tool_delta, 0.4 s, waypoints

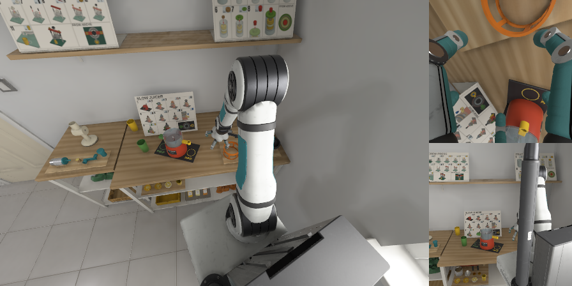R 27 721 613, -7 92 39, -92 9 -38, 136, tips 0 -76 147, 73 -24 147, 45 62 147, -45 62 147, -72 -24 147. Base. Camera 1647, 0 78 62, 100 0 0

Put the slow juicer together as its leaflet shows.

R555419516493546517499t500501501i500500500m500500500r500500500l500500500 B500500500
